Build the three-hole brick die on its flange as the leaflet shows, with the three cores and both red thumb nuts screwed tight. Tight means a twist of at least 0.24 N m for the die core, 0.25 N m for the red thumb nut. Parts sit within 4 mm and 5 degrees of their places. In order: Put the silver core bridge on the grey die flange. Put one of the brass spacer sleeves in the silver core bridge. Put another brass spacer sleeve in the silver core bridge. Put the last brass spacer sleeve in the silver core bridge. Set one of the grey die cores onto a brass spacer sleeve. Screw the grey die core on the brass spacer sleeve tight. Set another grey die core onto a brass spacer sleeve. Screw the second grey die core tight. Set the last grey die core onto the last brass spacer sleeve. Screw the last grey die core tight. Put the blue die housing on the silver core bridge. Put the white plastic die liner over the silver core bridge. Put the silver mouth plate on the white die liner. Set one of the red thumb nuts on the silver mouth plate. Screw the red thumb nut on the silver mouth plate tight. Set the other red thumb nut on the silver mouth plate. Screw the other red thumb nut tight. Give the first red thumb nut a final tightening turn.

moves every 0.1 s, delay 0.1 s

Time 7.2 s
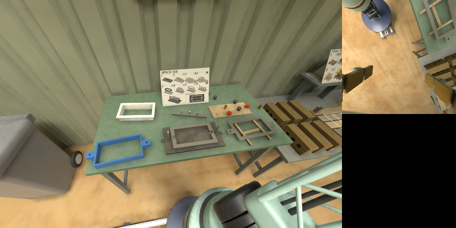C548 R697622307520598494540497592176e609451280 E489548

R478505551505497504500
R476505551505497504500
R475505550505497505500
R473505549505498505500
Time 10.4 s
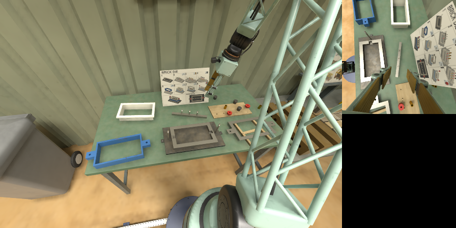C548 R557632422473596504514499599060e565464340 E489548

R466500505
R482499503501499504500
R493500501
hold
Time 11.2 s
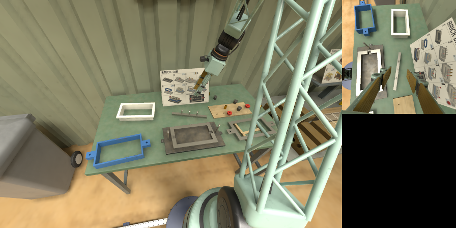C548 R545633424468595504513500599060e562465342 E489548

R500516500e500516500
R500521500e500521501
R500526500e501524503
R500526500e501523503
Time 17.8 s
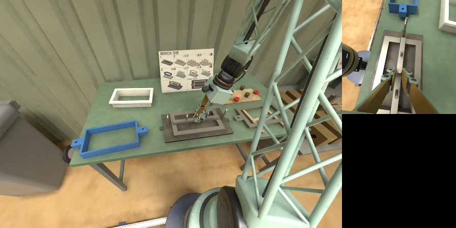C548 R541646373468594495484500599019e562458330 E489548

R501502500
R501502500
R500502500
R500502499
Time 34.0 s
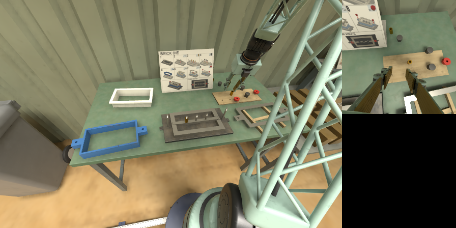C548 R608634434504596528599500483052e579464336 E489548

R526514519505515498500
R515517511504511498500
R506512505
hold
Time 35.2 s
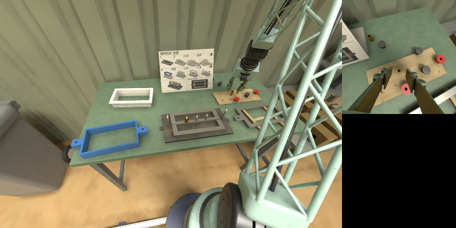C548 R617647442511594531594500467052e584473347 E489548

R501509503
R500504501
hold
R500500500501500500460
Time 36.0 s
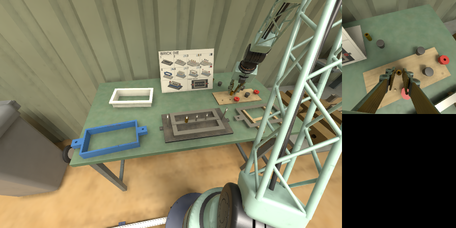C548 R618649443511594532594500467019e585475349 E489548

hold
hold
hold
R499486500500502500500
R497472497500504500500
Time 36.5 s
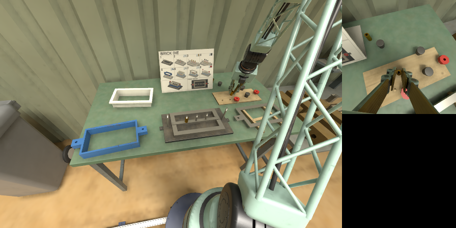C548 R618648442511594532594500466019e584474348 E489548

R488463489499506500500
R479465482499509500500
R470474473499510500500
R463483467499510500500
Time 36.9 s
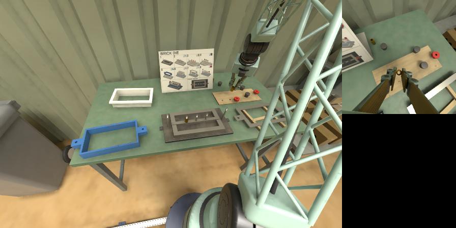C548 R610633436515594531589500455019e575464337 E489548

R460493465498510501500
R459495464497509501500
R459497464497509501500
R458497463498509501500
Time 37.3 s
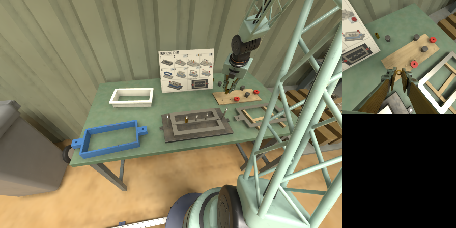C548 R592630420519594528582500443019e564456327 E489548

R458497462498509501500
R458497462498509501500
R458498463498509501500
R458498462498508501500
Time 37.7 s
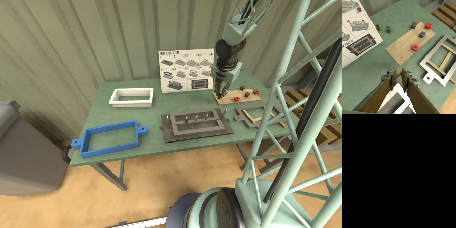C548 R575628405523594526574500432019e553451317 E489548

R458498462498508501500
R458498462498508502500
R458498463498507502500
R459498462498507502500
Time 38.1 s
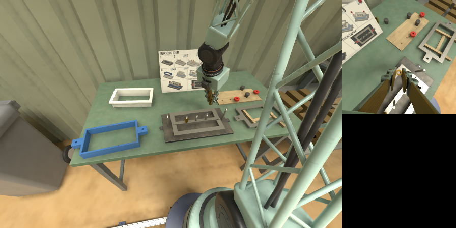C548 R557626389526594523566500425019e543447307 E489548

R459498463498507501500
R461499465498506501500
R468503471498504502500
R478507479498503502500
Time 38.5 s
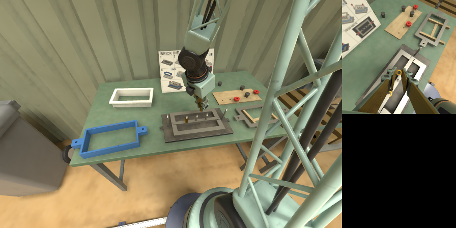C548 R541625375529593522559501419019e536445299 E489548

R489507489
hold
hold
hold
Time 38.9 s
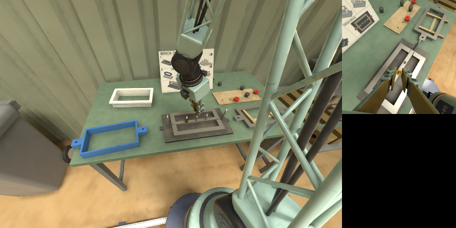C548 R538627373528594520558500418019e534446299 E489548

hold
R500502499500500500500
R500504500
R500506500499500501500
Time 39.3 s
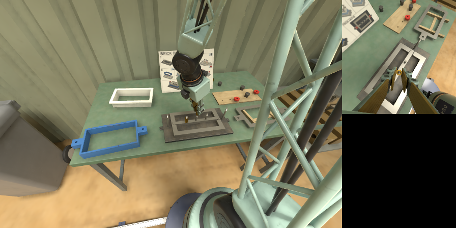C548 R539628372528594520558500418019e534446300 E489548

R500506500
R500505500
R499505500
R500505500
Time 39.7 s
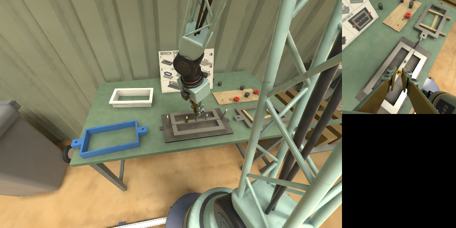C548 R539630373527595519558500418019e534447303 E489548

R500505500
hold
hold
hold
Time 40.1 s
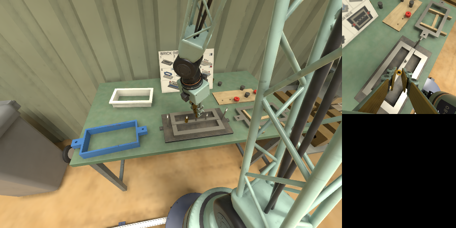C548 R539632372527594519558500418019e533447304 E489548

R500508500
R500516500
R499519500
R500517499
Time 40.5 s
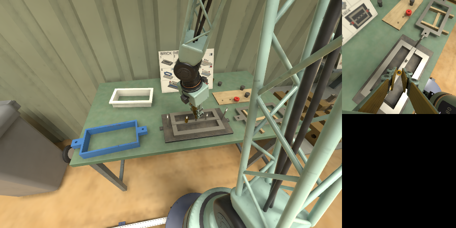C548 R539637372527594518558499418019e531450310 E489548

R500515500
R500512500
R500506499
hold
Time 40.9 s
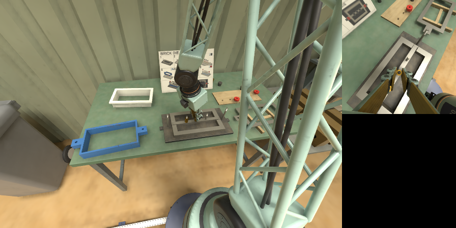C548 R539642372527594519558500418019e529452316 E489548

hold
R500500500500501500517
hold
R499500500500500500500
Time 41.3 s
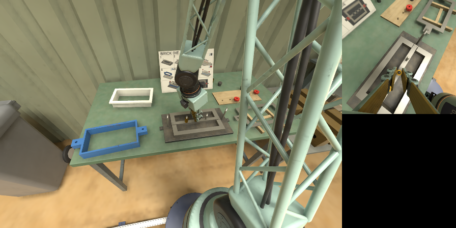C548 R539642372527594519557500418027e529452316 E489548

R500497500
R500487500
R501476501500499500516
R504469508498496500500
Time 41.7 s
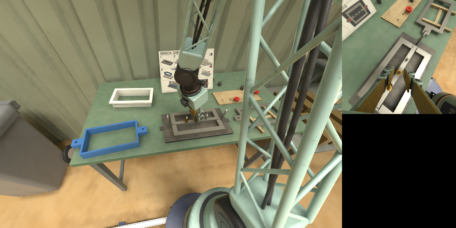C548 R539637373527594519558500418045e531449310 E489548

R509469517497492501500
R514478525495489501500
R517489530495486500500
R518498536495484500500
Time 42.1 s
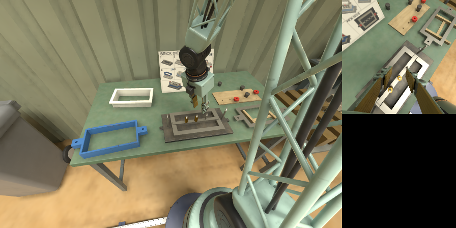C548 R544627382522596517570496429052e539447305 E489548

R520501536495483500500
R521501536496483501500
R521503536497482501500
R523502534497482501500
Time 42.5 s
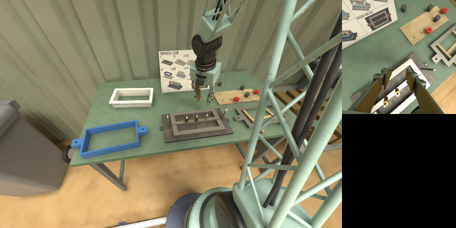C548 R552628397516598514586493449052e545450315 E489548

R525502533497482501500
R528502532498481501500
R529502528498481501500
R531502526498482501500
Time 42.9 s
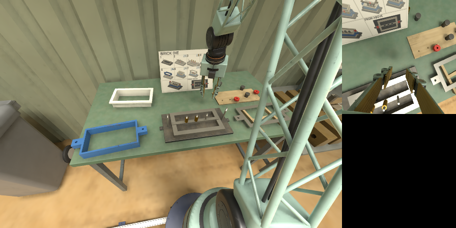C548 R563629410509599511597494475052e553455325 E489548

R532502524499482501500
R534502522499481501500
R536502519499481501500
R538502518499482501500
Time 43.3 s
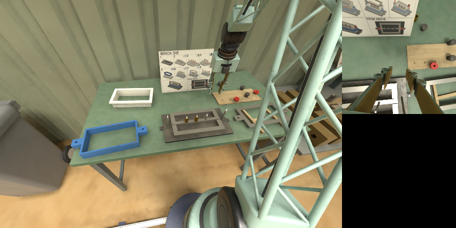C548 R577629420503600509600497503052e563459332 E489548

R540501516499482502500
R540502515499482502500
R539502515500482502500
R536502516500481502500
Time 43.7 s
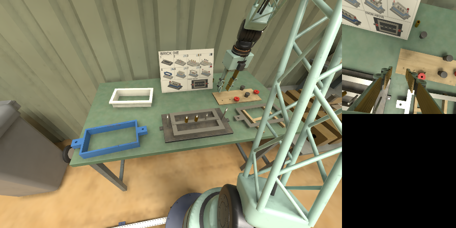C548 R594630427496600507595501530052e574464338 E489548

R533502518500481502500
R528502520501482502500
R522502523501482502500
R518502525501482502500
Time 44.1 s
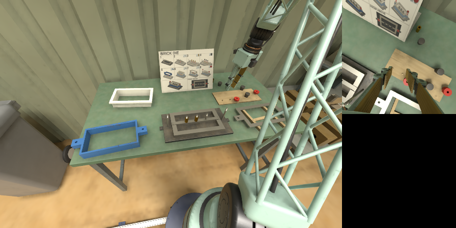C548 R606630435490599505583506556052e584471345 E489548

R512503528501482503500
R506502531502482503500
R500502534502482503500
R495502536503482503500
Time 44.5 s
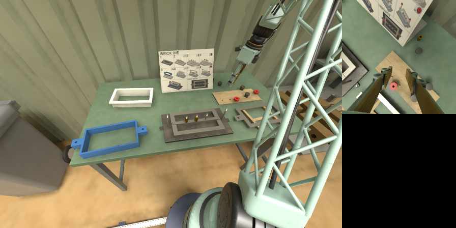C548 R610631448484599502564509576052e589481356 E489548

R491503538503482504500
R488502540503482504500
R485503541504483505500
R484503541504483505500
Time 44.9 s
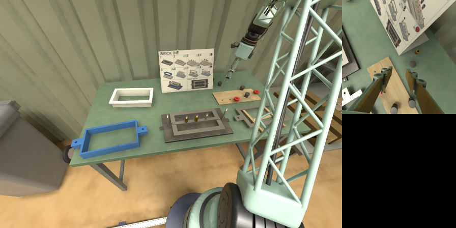C548 R605632465478598499540510591052e590493367 E489548

R486502541505482505500
R486504540505482505500
R487506537505483506500
R487511534505483506500
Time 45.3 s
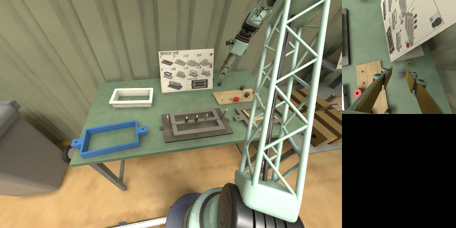C548 R599633481472596496514508599052e590508380 E489548

R490516528506483506500
R492519520506485505500
R496520511505489505500
R498516505504493504500
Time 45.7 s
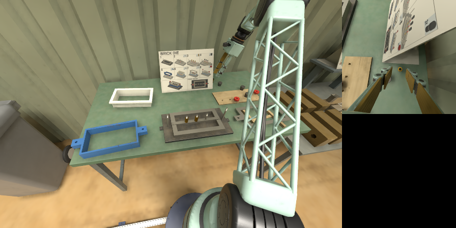C548 R596640490467594495490502600052e592521388 E489548

R500508501
hold
R500499500
hold
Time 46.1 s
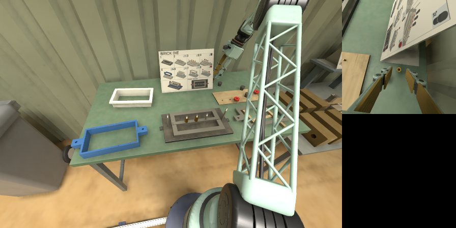C548 R596642491465594496488500599052e593522388 E489548

R498505500500500500500
R495515499
R493523499
R493522499
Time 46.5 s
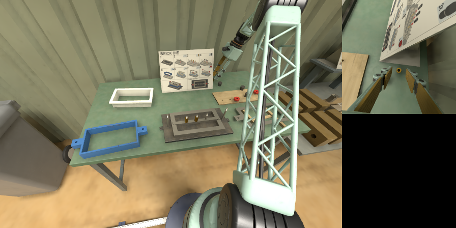C548 R594648490465594495488500599052e592524389 E489548

R495514499
R497507500
hold
R500500500
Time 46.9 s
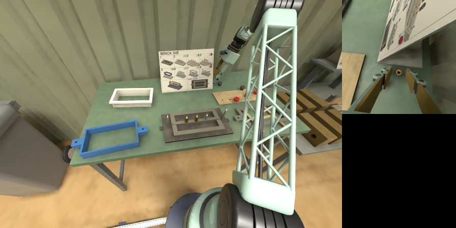C548 R593652490465594496488500599052e592525390 E489548

R500500500500500499460
R500500500500500499460
R500500500500499500460
R500500499500500500460
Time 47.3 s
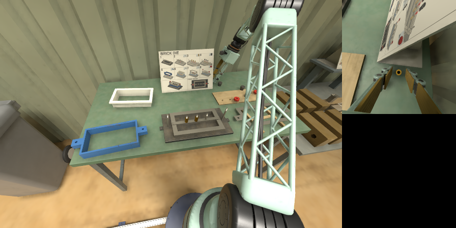C548 R593652490466594496487500599037e591525390 E489548

R500500500500500500471
hold
hold
hold
